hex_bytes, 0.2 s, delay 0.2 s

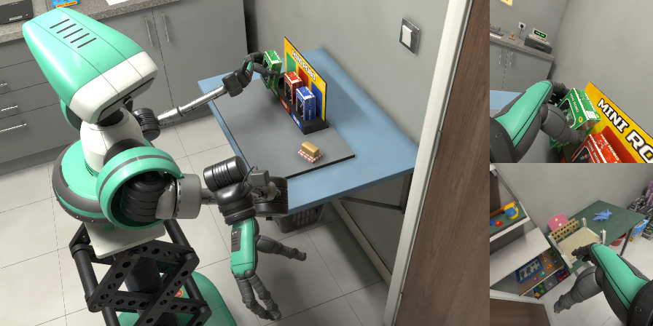R 12 771 500, 71 66 -24, -46 18 -87, 96, tips 15 -12 123, 21 106 124, 4 106 125, -13 107 122, -28 104 102. L 11 1010 1578, 82 40 40, 34 21 -91, 66, tips 15 -2 124, 21 -84 125, 4 -84 125, -12 -84 122, -27 -89 109. Base. Camera 1179, -6 69 73, 100 8 0

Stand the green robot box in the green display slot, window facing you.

80080080080080080000080080080080080080080080080080080080080080080079D7CA8C37DF8D379876B80D7F680A8008008008008008007ED800801800800800800800800
